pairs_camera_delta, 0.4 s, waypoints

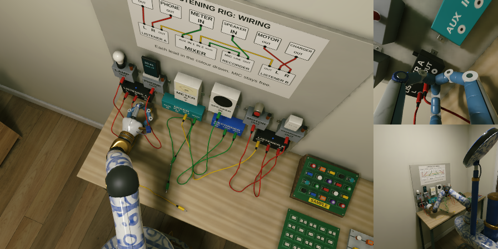R -180 -84 1299, 36 -83 41, -5 43 90, 0, tips 0 -7 128, 7 3 128, -6 3 128. Base. Camera 1282, 1 -38 -93

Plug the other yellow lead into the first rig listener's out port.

position x=+1 y=-3 z=+1 rotation rx=+0.1 ry=+0.0 rz=+0.2 grip=+1 thumb thumb_x=+0 thumb_y=-2 thumb_z=+4 index index_x=+1 index_y=+2 index_z=+4 middle middle_x=-2 middle_y=+1 middle_z=+4 | base forward=+0 left=+0 turn_left=+0.0
